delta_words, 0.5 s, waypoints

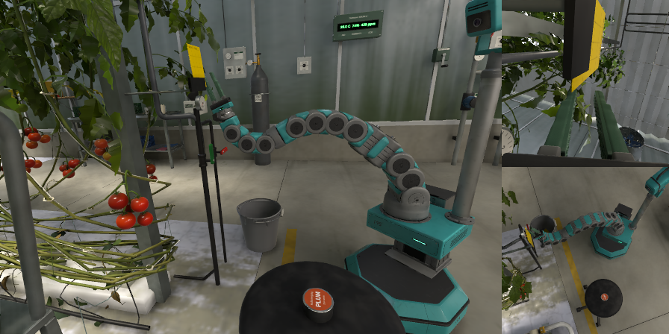R -162 -37 1017, -36 -93 8, 91 -37 -21, 24. Camera 1010, -2 32 95, 100 6 0

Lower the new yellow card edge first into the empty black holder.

R right 5 up 44 near 9 tipnear 5 tipright 20
